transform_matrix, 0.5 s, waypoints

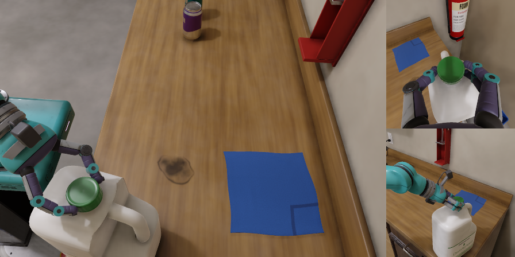R 418 -248 1190, 72 -39 -58, -47 -88 0, 42, tips 0 -28 122, 10 28 123, -10 29 123. Camera 568 -409 1596, 1 58 -82, 100 5 4
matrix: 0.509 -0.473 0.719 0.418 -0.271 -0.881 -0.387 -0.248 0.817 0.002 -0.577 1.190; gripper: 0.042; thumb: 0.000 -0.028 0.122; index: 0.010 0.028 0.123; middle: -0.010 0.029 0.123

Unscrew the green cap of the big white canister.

matrix: 0.579 -0.031 0.815 0.418 -0.022 -0.999 -0.023 -0.249 0.815 -0.005 -0.579 1.190; gripper: 0.027; thumb: 0.000 -0.019 0.120; index: 0.010 0.022 0.122; middle: -0.010 0.022 0.122
